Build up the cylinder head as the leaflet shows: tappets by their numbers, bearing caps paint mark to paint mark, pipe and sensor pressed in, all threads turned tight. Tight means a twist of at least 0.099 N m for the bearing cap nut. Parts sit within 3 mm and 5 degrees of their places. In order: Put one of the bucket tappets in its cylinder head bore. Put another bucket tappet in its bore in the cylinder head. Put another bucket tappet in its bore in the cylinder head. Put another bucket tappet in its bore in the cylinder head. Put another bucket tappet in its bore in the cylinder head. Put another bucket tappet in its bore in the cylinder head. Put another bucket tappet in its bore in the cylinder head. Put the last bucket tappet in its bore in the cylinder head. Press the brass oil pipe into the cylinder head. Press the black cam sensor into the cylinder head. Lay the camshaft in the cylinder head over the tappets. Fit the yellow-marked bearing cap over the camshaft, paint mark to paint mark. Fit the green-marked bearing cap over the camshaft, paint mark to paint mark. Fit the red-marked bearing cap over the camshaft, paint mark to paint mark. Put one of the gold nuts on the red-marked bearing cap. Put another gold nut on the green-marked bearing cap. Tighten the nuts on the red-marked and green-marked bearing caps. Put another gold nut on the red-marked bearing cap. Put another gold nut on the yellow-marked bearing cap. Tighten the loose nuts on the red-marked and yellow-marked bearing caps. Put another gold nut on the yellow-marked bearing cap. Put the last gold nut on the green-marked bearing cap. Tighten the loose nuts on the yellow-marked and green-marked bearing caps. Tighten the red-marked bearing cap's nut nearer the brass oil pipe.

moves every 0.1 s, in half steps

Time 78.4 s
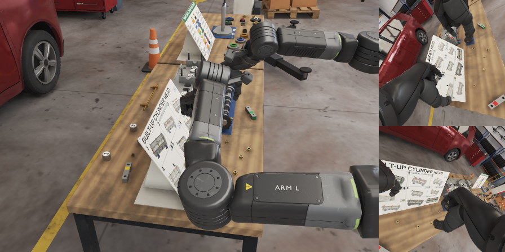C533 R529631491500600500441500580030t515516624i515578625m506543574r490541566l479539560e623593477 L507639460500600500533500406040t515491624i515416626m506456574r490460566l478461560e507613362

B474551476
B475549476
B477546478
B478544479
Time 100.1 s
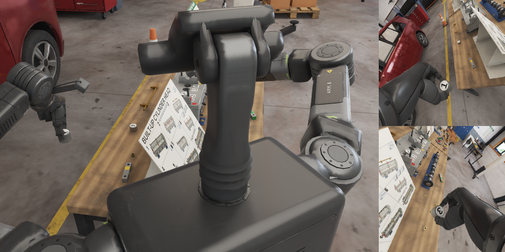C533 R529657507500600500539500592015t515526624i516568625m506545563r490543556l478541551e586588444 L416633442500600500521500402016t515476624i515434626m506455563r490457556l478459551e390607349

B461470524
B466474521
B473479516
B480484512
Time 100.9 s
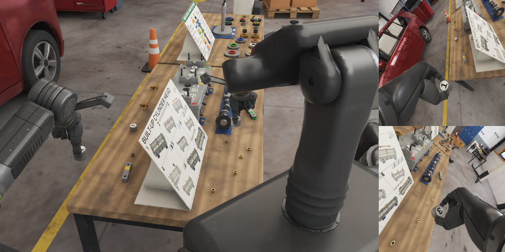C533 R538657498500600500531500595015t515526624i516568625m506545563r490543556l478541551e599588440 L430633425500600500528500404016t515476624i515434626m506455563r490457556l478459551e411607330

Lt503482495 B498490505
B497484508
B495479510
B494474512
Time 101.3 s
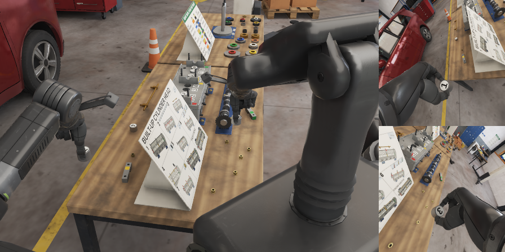C533 R539657501500600500529500596015t515526624i516568625m506545563r490543556l478541551e603588444 L434633425500600500531500405016t515476624i515434626m506455563r490457556l478459551e417607330

B493470515
B493466518
B492462519
B491457521
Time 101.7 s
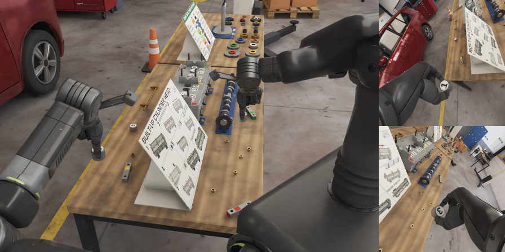C533 R544657505500600500525500597015t515526624i516568625m506545563r490543556l478541551e611588453 L442633425500600500535500406016t516476624i515434626m506455563r490457556l478459551e432607329

B490454523
B489450525
B489447526
B489445527
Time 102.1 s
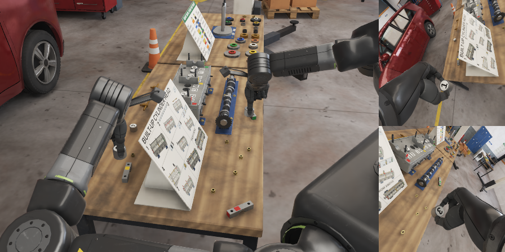C533 R552657515500600500517500599015t515526624i516568625m506545563r490543556l478541551e622588467 L457633426500600500542500409016t516476624i515434626m506455563r490457556l478459551e452607330

B488442529
B487439531
B487438531
B487437531
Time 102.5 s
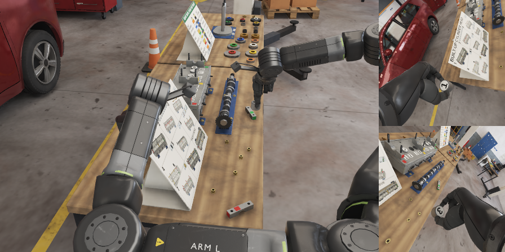C533 R560657526500600500508500600015t515526624i516568625m506545563r490543556l478541551e633588484 L473633430500600500550500414016t516476624i515434626m506455563r490457556l478459551e477607333

B487435532
B487434533
B487434533
B487435532
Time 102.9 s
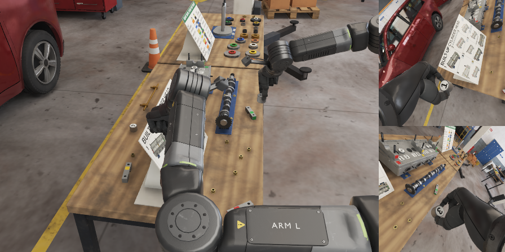C533 R567657539500600500498500600015t515526624i516568625m506545563r490543556l478541551e644588505 L490633434500600500559500419016t516476624i515434626m506455563r490457556l478459551e504607339

B487435532
B487436532
B487437532
B487439531
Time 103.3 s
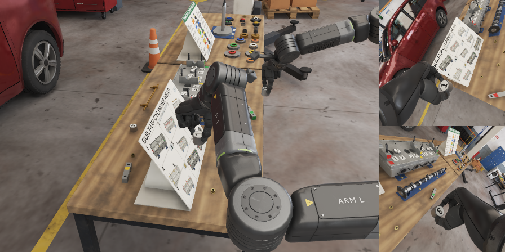C533 R573657553500600500488500599015t515526624i516568625m506545563r490543556l478541551e653588526 L507633441500600500566500425016t516476624i515434626m506455563r490457556l478459551e530607347

B487440530
B488443528
B489445527
B489447526
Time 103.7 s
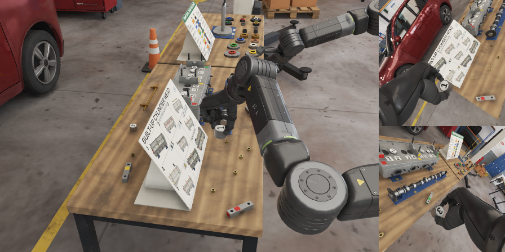C533 R577657564500600500480500598015t515526624i516568625m506545563r490543556l478541551e659588546 L519633447500600500572500431016t516476624i515434626m506455563r490457556l478459551e552607356

B490451525
B491455523
B491458521
B491463518
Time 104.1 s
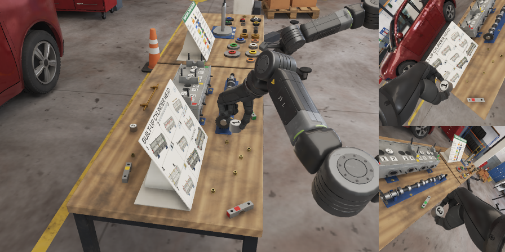C533 R579657576500600500472500596015t515526624i516568625m506545563r490543556l478541551e662588562 L531633455500600500577500437016t516476624i515434626m506455563r490457556l478459551e569607365

B493467516
B494471515
B495476512
B495480510
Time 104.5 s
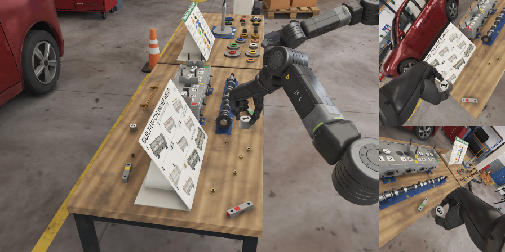C533 R580657582500600500468500595015t515526624i516568625m506545563r490543556l478541551e664588572 L537633459500600500580500440016t516476624i515434626m506455563r490457556l478459551e580607372

B496485507
B498490505
hold
B501498501
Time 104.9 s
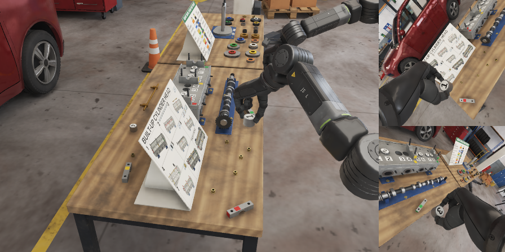C533 R581657585500600500466500594015t515526624i516568625m506545563r490543556l478541551e665588576 L541633461500600500581500442016t516476624i515434626m506455563r490457556l478459551e584607374

B506496501
B514492503
Lt500482495 B521488504
B527483505
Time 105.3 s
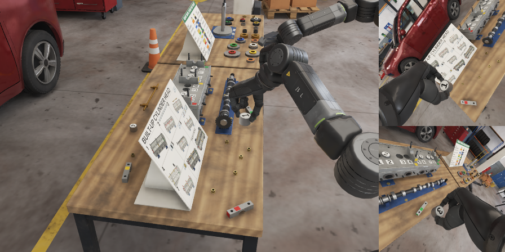C533 R577656586500600500466500594015t515526624i516568625m506545563r490543556l478541551e660588581 L538633462500600500582500442016t516476624i515434626m506455563r490457556l478459551e580607378

B533479506
B539476508
B544474509
B548472509
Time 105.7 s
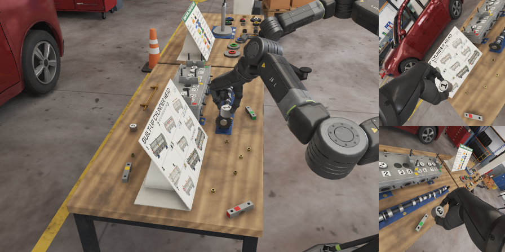C533 R560657601500600500464500593015t515526624i516568625m506545563r490543556l478541551e644588595 L524633476500600500583500444016t514476624i515434626m506455563r490457556l478459551e569607391

B552469509
Lt502482496 B556467510
B557466511
B559464511
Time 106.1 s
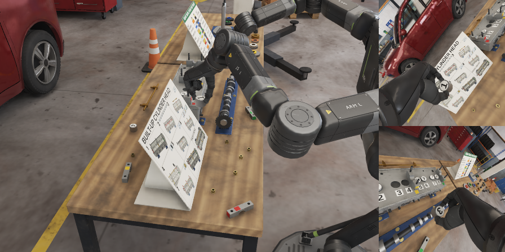C533 R537657618500600500461500592015t515526624i516568625m506545563r490543556l478541551e621588615 L504633492500600500585500447016t514476624i515434626m506455563r490457556l478459551e553607408

B559464511
B559465511
B558465511
B557466511
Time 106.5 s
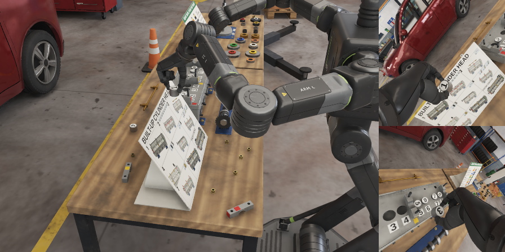C533 R515657634500600500458500591015t515526624i516568625m506545563r490543556l478541551e596588636 L486633507500600500586500449016t514476624i515434626m506455563r490457556l478459551e535607427

B554468511
Lt503482495 B551470510
B547472509
B542474508
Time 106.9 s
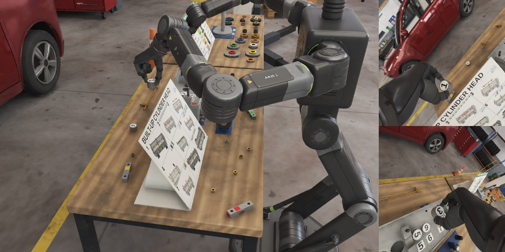C533 R488657651500600500455500589015t515526624i516568625m506545563r490543556l478541551e574588653 L464633523500600500588500452016t515476624i515434626m506455563r490457556l478459551e518607442

B537478507
B531481506
B524485505
B518489503
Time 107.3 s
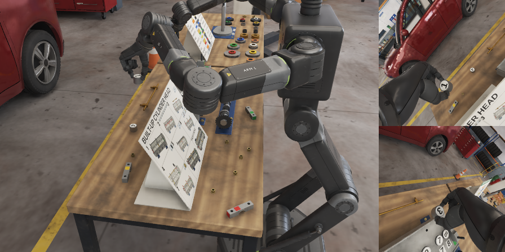C533 R474657660500600500453500588015t515526624i516568625m506545563r490543556l478541551e559588664 L452633532500600500589500454016t515476624i515434626m506455563r490457556l478459551e508607451

B512493502
hold
hold
hold
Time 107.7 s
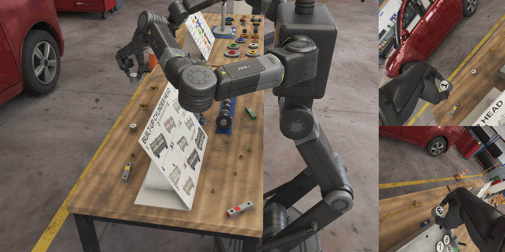C533 R471657661500600500453500588015t515526624i516568625m506545563r490543556l478541551e556588666 L450633533500600500589500454016t515476624i515434626m506455563r490457556l478459551e506607453

hold
L499500502
hold
hold
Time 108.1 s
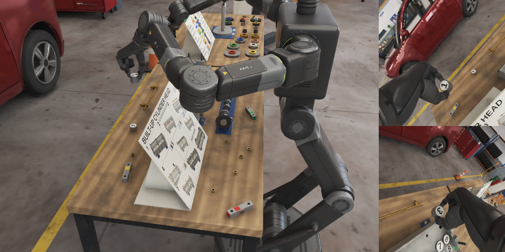C533 R471657661500600500453500588015t515526624i516568625m506545563r490543556l478541551e556588665 L450633533500600500589500454016t515476624i515434626m506455563r490457556l478459551e505607454

hold
hold
hold
hold
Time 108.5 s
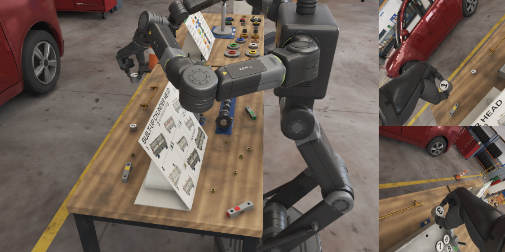C533 R471657661500600500453500588015t515526624i516568625m506545563r490543556l478541551e556588666 L450633533500600500589500454016t515476624i515434626m506455563r490457556l478459551e505607454

R509498479500492500500 L515492517500494500500
R520496457500482500500 L531488538500488500500
R530494437500474500500 L549494563500482500500
R540496422500466500500 L561506580500476500500
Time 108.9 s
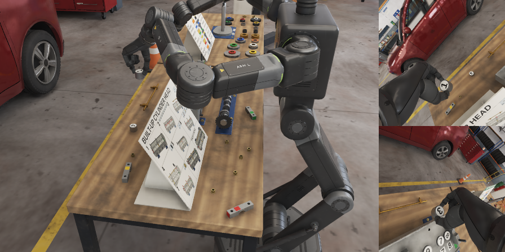C533 R475657653500600500443500582015t515526624i516568625m506545563r490543556l478541551e558588667 L455632541500600500592500462016t515476624i515434626m506455563r490457556l478459551e503606459

R542498413500462500500e515494507 L568516591500476500500
R540500412500462500500e512490504 L567520590500476500500
R539502413500462500500 L566524587500476500500
R538506415500462500500 L564528583500476500500e489502596
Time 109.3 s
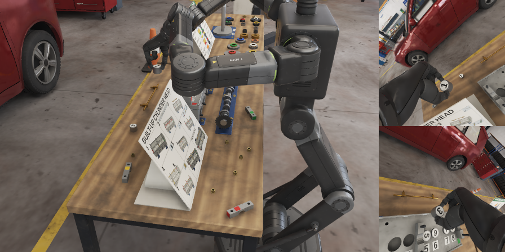C533 R483657635500600501422499563015t515526624i516568625m506545563r490543556l478541551e561587668 L469637560500600500598500479016t515476624i515434626m506455563r490457556l478459551e499607477

R538514418498462499500 L556532571500480500500
R536522424498462499500 L544528556500484500500e499496568
R532534428500462500500 L534524540500486500500e501486552
R529546436500462500500 L524516527500490500500e503492538
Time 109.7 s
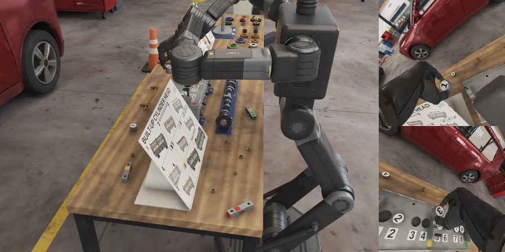C533 R490661621500600501409500542015t515526624i516568625m506545563r490543556l478541551e560589668 L479643573500600500600500491016t515476624i515434626m506455563r490457556l478459551e498606493

R522560451497466500500 L513506513e502496520
R516574467497470500500
R509564482500482500500
R505544494
